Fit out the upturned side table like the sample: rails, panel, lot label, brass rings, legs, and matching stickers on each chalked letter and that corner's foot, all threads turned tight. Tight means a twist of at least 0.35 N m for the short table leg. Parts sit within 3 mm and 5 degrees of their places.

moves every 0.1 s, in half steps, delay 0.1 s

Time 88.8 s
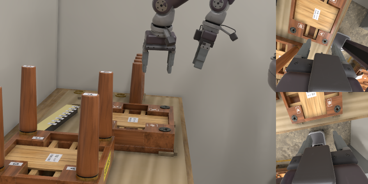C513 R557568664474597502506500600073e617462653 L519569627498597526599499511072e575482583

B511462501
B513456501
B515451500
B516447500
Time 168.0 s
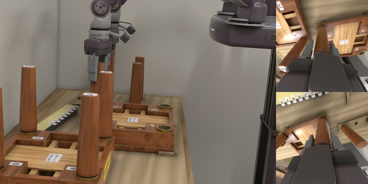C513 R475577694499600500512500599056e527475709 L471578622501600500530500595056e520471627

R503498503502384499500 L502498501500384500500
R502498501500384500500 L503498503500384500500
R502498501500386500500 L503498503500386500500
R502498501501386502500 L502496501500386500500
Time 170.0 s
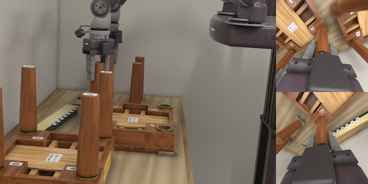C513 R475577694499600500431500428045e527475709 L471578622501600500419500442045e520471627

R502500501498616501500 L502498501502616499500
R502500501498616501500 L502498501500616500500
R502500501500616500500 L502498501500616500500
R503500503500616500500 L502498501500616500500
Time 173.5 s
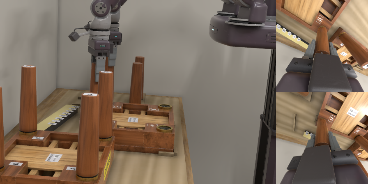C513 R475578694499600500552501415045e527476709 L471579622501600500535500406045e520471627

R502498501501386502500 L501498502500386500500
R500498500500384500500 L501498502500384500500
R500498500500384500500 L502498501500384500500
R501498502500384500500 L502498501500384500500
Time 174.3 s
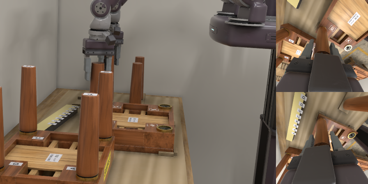C513 R475578694499600500581501558056e527475709 L471579622500600500591499542056e520471627

R502500501500384500500 L502498501500384500500
R502498501500384500500 L502498501498386501500
R502498501500384500500 L502498501498386501500
R503498503501384502500 L503498503500384500500
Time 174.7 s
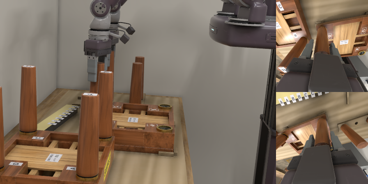C513 R475578694499600500511500599056e527476709 L471579621501600500530500595056e520471627

R505498503501386502500 L503498503500384500500
R502498501500386500500 L502496501500384500500
R502498501502384499500 L502498501500384500500
R502498501502384499500 L502498501500386500500
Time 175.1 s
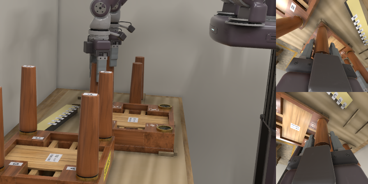C513 R475578694499600500434500575056e527475709 L471579622501600500449501586056e520471627

R502498501500384500500 L502498501500386500500
R502498501500386500500 L502496501500384500500
R502498501501386502500 L502498501498384501500
R504498501501384502500 L502498501498386501500
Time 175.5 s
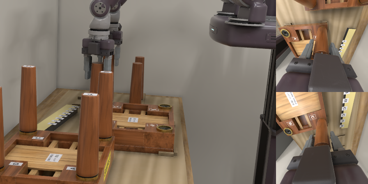C513 R475578694499600500400499502056e527476709 L471579622501600500402501521056e520471627

R502498501500384500500 L502498501500384500500
R502498501500384500500 L502498501501384502500
R502498501500386500500 L502498501498384501500
R503498503500384500500 L502498501498384501500
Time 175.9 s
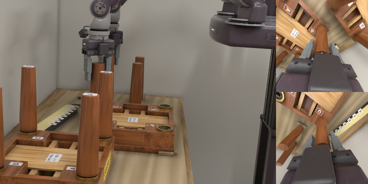C513 R475578694499600500431500427056e527476709 L471579622501600500419501442056e520472627

R502498501500384500500 L502498501500386500500
R502498501501400502474 L505498503500400500474
R502500501501478502500 L505498503500476500500
R502500501500562500500 L502498501501562502500
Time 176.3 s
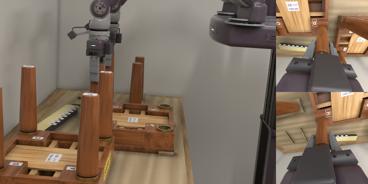C513 R475578694499600500497500400045e527476709 L471579622501600500478500402045e520472627

R502500501498606501500 L502498501500608500500
R502500501498616501500 L502498501500616500500
R502500501498616501500 L502498499500616500500
R502500501498616501500 L502498499500616500500
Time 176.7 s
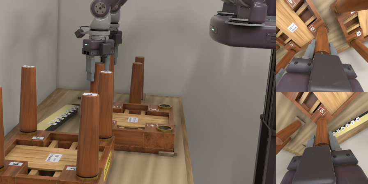C513 R475578694499600500431500428045e527476709 L471579622501600500418501443045e520472627

R502500501498616501500 L502498499500614500500
R502500501498616501500 L502498499500616500500
R502500501500614500500 L502498499500616500500
R502500501500616500500 L500498500500616500500
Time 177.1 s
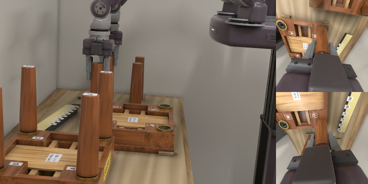C513 R475578694499600500400499503045e527476709 L471579622501600500402501522045e520472627

R502500501500616500500 L500498500500614500500
R502500501500616500500 L500498500500616500500
R502500501500614500500 L500498500500616500500
R502500501500614500500 L500498500500614500500
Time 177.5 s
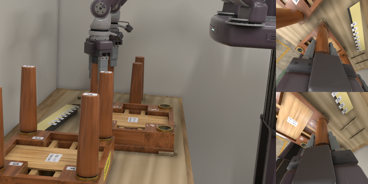C513 R475578694499600500435499576045e527476709 L471579622501600500451501587045e520472627

R502500501498616501500 L500498500501616502500
R504500501498616501500 L500498500501616502500
R504500501498616501500 L501498502502616499500
R504500501498616501500 L501498502502614499500
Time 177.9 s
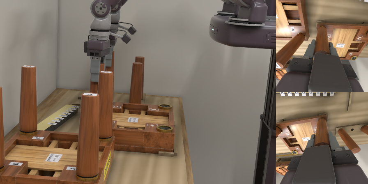C513 R475578694499600501512500599045e527476709 L471579622501600500531500595045e520472627

R504500501498614501500 L501498502502614499500
R504500501498614501500 L501498502502616501500
R504500501498616501500 L501498502502616499500
R502500501498616501500 L501498502500614500500
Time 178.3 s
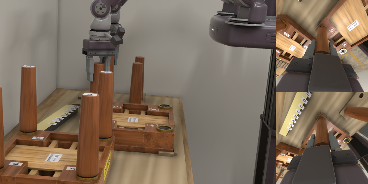C513 R475578694499600501581500558045e527476709 L471579621501600500591499541045e520472627

R502500501498616501500 L501498502500616500500
R502500501498614501500 L501498502500616500500
R502500501499614502500 L501498502500616500500
R502500501499616502500 L501498502500614500500
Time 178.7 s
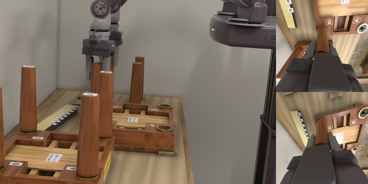C513 R475578694500600501598501479045e527476709 L471579621501600500592499460045e520472627

R502500501499616502500 L501498502500616500500
R502500501500608500500 L502498501500608500500
R502500501500570500500 L502498501500570500500
L502498501500526500500
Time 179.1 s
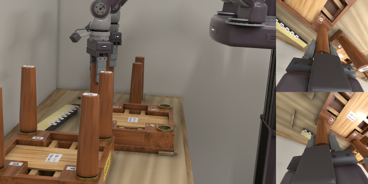C513 R475578694499600500554501416045e527476709 L471579622501600500537500407045e520472627

R502500501500504500500
hold
hold
R502498501500456500511 L502498501500458500511
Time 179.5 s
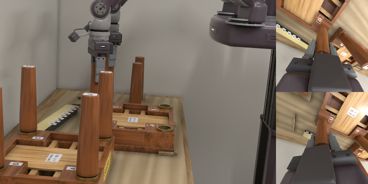C513 R475578694499600500550501413045e527476709 L471579622501600500533500406045e520472627

R502498501500414500500 L502496501500416500500
R502498501500394500500 L502496501500394500500
R502498501501392502500 L502498501500394500500
R502498501501392502500 L502498501500394500500
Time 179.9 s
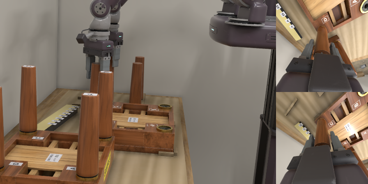C513 R475578694499600500589501455056e527476709 L471579621501600500579499439056e520472627

R502498501500394500500 L503498503500394500500
R502496501500394500500 L503498503500394500500
R502498501500394500500 L502498501500394500500
R502498501500394500500 L502498501500394500500
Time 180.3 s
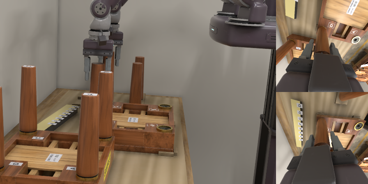C513 R475578694499600500595501530056e527476709 L471579622501600500599499511056e520472627

R502498501500394500500 L502498501500394500500
R502498501500392500500 L504498501499394498500
R502498501500392500500 L504498501499394498500
R502498501500394500500 L502498501500394500500
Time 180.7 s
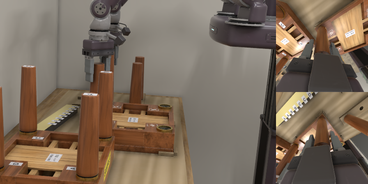C513 R475578694499600500547500588056e527476709 L471579621501600500564499577056e520472627

R502498501500394500500 L501498502498394501500
R503498503501394502500 L502496501498394501500
R503498503501394502500 L503498503500394500500
R502498501502394499500 L502498501500394500500
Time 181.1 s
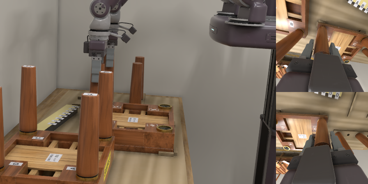C513 R475578694499600500473500596056e527476709 L471579622501600500493500600056e520472627

R502498501502392499500 L502498501500394500500
R502498501500392500500 L502498501500394500500
R502498501500394500500 L502498501500394500500
R502498501500394500500 L502498501500394500500
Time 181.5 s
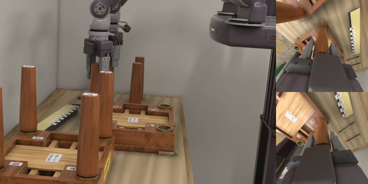C513 R475578694499600500413499549056e527476709 L471579622501600500426501567056e520472627

R502498501500408500474 L502496501498408501474
R502500501500482500500 L502498501498482501500
R502500501501562502500 L503498503501562502500
R502500501500606500500 L501498502501606502500
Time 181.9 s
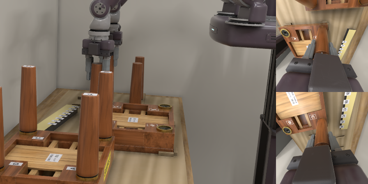C513 R475578694499600500401499516045e527476709 L471579621501600500407501537045e520472627

R502500501500614500500 L502500501501614502500
R502500501498614501500 L502500501500614500500
R502500501498614501500 L502500501502612499500
R502500501500614500500 L502500501502612499500
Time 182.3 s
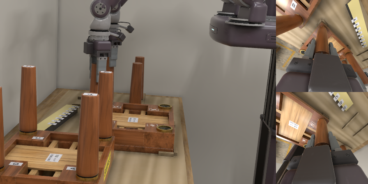C513 R475578694499600500443499582045e527476709 L471579622501600500462501593045e520472627

R504500501500614500500 L502500501500614500500
R504500501500614500500 L502500501501614502500
R504500501498614501500 L502500501500614500500
R504500501498614501500 L502500501500612500500
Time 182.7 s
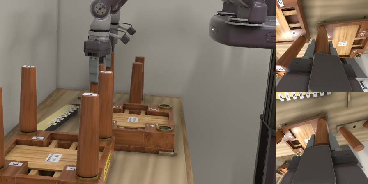C513 R475578694499600501522500597045e527476709 L471579622501600500542500591045e520472627

R504500501498614501500 L502500501500612500500
R504500501498614501500 L502500499502612499500
R504500501498612501500 L502500499502612499500
R502500501498612501500 L502498499500614500500
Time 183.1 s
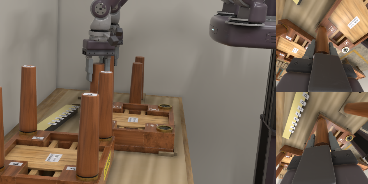C513 R475578694499600501587500550045e527476709 L471579622501600500595499532045e520472627

R502500501498614501500 L502498499500614500500
R502500501498614501500 L500498500500612500500
R502500501498614501500 L500498500500612500500
R502500501500614500500 L500498500500614500500
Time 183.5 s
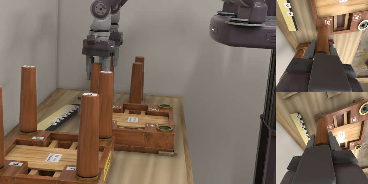C513 R475579694499600500596501472045e526476709 L471579622501600500589499454045e520472627

R502500501500610500500 L500498500500608500500
R502500501501582502500 L500498500500578500500
R502500501500548500500 L500498500501544502500
R502498501500526500500 L500498500499524502500
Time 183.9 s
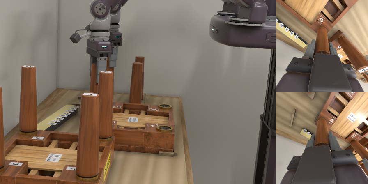C513 R475579695499600500559501420045e527476709 L471579622502600500542500409045e520473627

R502498499500520500500 L500498500501516502500
hold
hold
hold
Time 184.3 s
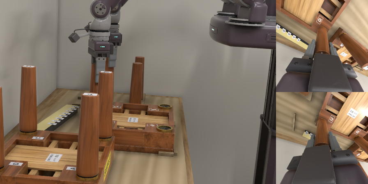C513 R475579695499600500551501414045e527476709 L471579622501600500533500405045e520473627

hold
R502498501500504500513 L500498500501462502511
L500496500500422500500
L501496502500404500500
R502498501500494500500 L502498501498402501500
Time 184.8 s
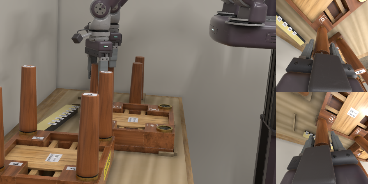C513 R475579694499600501550501414058e527476709 L471579621501600500563499423056e520472627

R503498503500456500500 L503498503498402501500
R505498503500414500500 L503498503500404500500
R505498503500392500500 L502498501500404500500
R502496501500390500500 L502498501500416500474
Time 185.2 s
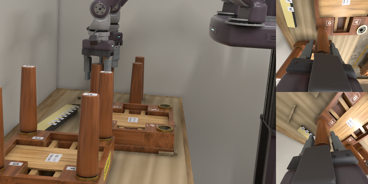C513 R475579695499600501580501441058e527476709 L471579622501600500598499482056e520472627

R501486502498390501500 L502498501500478500500
R501474502498388501500 L502498501500544500500
R502456501500388500500 L501498502501580502500
R502440501500388500500 L501498502501588502500
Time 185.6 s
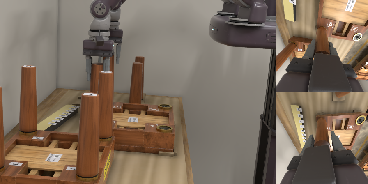C513 R475575695499600500599501517058e527474710 L471579622501600500599499485045e520473627

R502432501500388500500 L501498502501588502500
R502436501500396500500 L501498502501588502500
R502458501502434499500 L501498502501590502500
R502484501502474499500 L500498500501588502500
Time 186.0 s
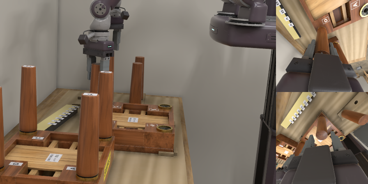C513 R475562695499600500561501579058e530466711 L471579622501600500572499430045e520473627

R501498502 L500498500501564502500
L500498500498542501500
L501498502500526500500
L502498501500520500500
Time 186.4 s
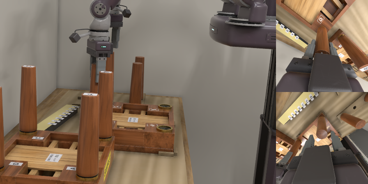C513 R475562695499600501557500582058e531465710 L471579621501600500539499408045e520473627

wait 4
L505498503
hold
hold
R518488543498498501500 L505498503500502500513
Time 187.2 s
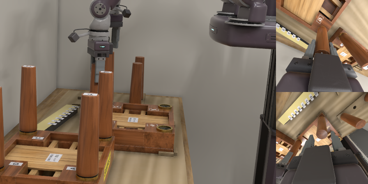C513 R475562695499600501557500582058e531465710 L471579621501600500534500406045e520472627

R531480585498496501503
R541484607498494499500
R543498608499494498503 L503498503500494500500
R541510607501494498500 L501498502500456500500
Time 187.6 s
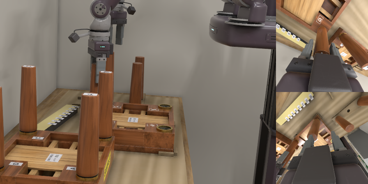C513 R480559708499600499555501584061e534458718 L471579622501600500533500406058e520472627

R540518605501496498500 L500498500500414500500
R542522605501496498500 L499498498500392500500
R544522604501496498500 L502496499498388501500
R544520604501494498500 L502486501498388501500
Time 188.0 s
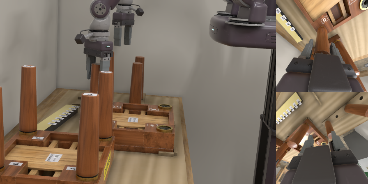C513 R488563730500600499552501586063e536455730 L471579622501600500575499434058e520473627

R546520604502494499500 L502472501500388500500
R546520604 L502454501500388500500
R546518604502496501500 L502438499500388500500
R546520604502496501500 L502432499500386500500
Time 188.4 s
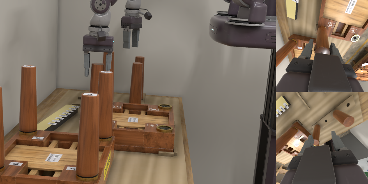C513 R496567751501600499549500587063e539455742 L471574622501600500600499508058e521469627

R545520598502494501500 L506434507500394500500
R537522577502494501500 L516448537498432499500
R525520553502496501500 L527464571497474497503
R514520527 L535484592497498497500
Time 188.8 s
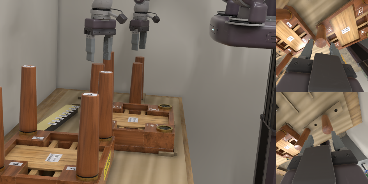C513 R505571770500600500545501589063e542457754 L472561625500600500571500570058e526460629

R507516511 L536498598
R502512501 L534508598499502496500
R501508498 L534512598501502496500
R501506498 L536512598501502496500
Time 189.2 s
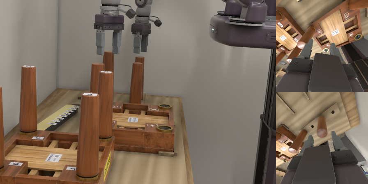C513 R506575774499600500545500589063e541460757 L478560644502600497570501571061e529456641

L536512598501504498503
L536512598
L536512598
L534512598
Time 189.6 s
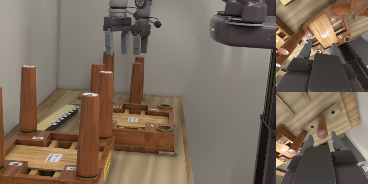C513 R506576774499600501545500589063e541461757 L485563665504600497571500570064e531456653

L534512598502502499500
L533512599
L533512599502502499500
L533512599
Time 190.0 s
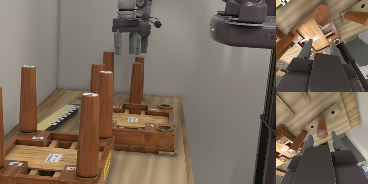C513 R506576774499600501545500589063e541461757 L492565686504600497571500570064e534459665

L533512599502504501500
L531512599505504503500
L529514600
L529518600505502503500
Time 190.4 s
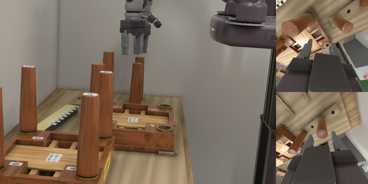C513 R506576774499600501545500589063e541461757 L499568707503600497572500569064e538463676

L528520596
L522520575503502503500
L513518550503502503500
L507518525
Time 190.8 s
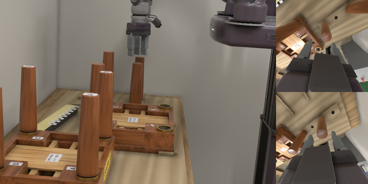C513 R506576774499600501545500589063e541461757 L504572726502600498573500568064e541471687

L504516507
L501512498
L501510496
hold
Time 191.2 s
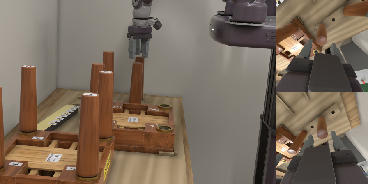C513 R506576774499600501545500589063e541461757 L505576729501600499573500568064e542475689

L502502499
hold
hold
hold
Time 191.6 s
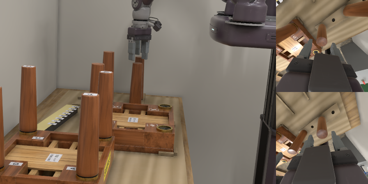C513 R506576774499600500545500589063e541461757 L505577729501600499573500568064e541476689

hold
hold
R501498496 L503498495
R500498494 L500498494
L500498494
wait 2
